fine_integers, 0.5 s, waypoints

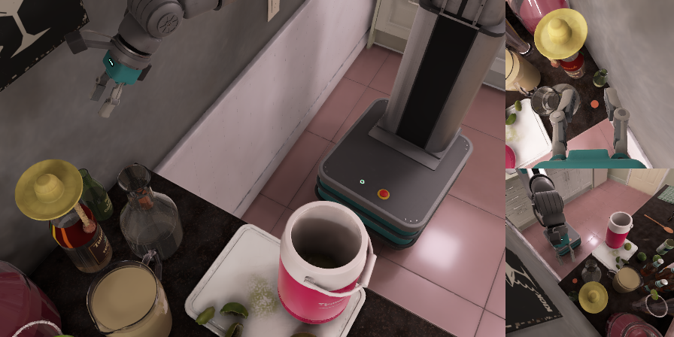R 1036 -284 371, 62 -26 -74, -36 -93 4, 33. Camera 1318 287 980, -45 -37 -82, -62 79 -1
103575,-28364,37067,27469,-4872,10438,3281

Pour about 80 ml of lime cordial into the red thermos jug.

104984,-33014,39480,25894,-5860,12523,3281
